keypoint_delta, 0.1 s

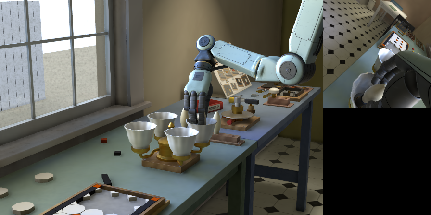R 135 423 1617, 0 100 0, -39 0 -92, 35, tips 19 29 148, 31 84 150, 8 83 150, -13 49 80. Base. Camera 1377, 0 23 97, 100 0 0

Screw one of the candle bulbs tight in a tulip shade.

R499500501499500495502500504t501503500i500498500m500498500r500500500 B500500500
